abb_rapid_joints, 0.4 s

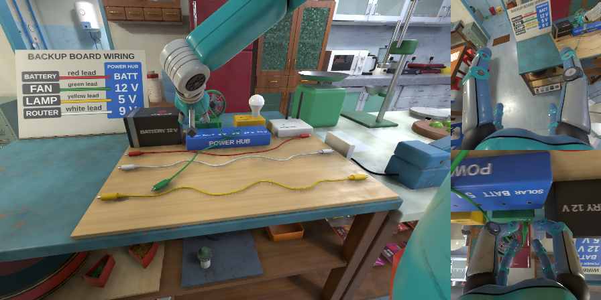R joints 86 56 -108 98 39 -72 76, 587 -371 101, 60 -48 -64, 79 26 55, 34, tips 0 -24 123, 24 0 123, 0 24 123, -24 0 123. L joints 5 75 51 131 -74 81 -50, 341 368 429, 72 -48 -50, -29 -86 42, 126, tips 0 73 123, 73 0 123, 0 -73 123, -73 0 123. Torso joints 465. Base. Head -44 28. Camera 142 -63 267, 64 -61 -47, -69 -72 0
T_ROB_R: MoveAbsJ [85.9,56.0,-107.5,98.1,39.3,-72.4,76.4], vmax, fine, tool0;
T_ROB_R: g_MoveTo 34.4;
T_ROB_R: Set_thumb [0.0,-23.9,123.5];
T_ROB_R: Set_index [24.1,0.0,123.0];
T_ROB_R: Set_middle [0.0,23.9,123.4];
T_ROB_R: Set_ring [-23.7,0.0,123.3];
T_ROB_L: MoveAbsJ [5.2,75.2,50.9,131.0,-73.8,81.1,-50.3], vmax, fine, tool0;
T_ROB_L: g_MoveTo 126.1;
T_ROB_L: Set_thumb [0.0,72.7,123.1];
T_ROB_L: Set_index [72.8,0.0,123.1];
T_ROB_L: Set_middle [0.0,-72.8,123.1];
T_ROB_L: Set_ring [-72.8,0.0,123.1];
Set_torso [465.3];
Set_base [0.0,0.0,0.0];
Set_head [-44.0,28.0];

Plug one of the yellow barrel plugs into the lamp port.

T_ROB_R: MoveAbsJ [85.8,55.8,-107.2,97.9,39.6,-72.5,76.5], vmax, fine, tool0;
T_ROB_R: g_MoveTo 34.8;
T_ROB_R: Set_thumb [0.0,-24.3,123.5];
T_ROB_R: Set_index [24.2,0.0,123.0];
T_ROB_R: Set_middle [0.0,24.3,123.5];
T_ROB_R: Set_ring [-24.1,0.0,123.1];
Set_head [-43.8,28.0];
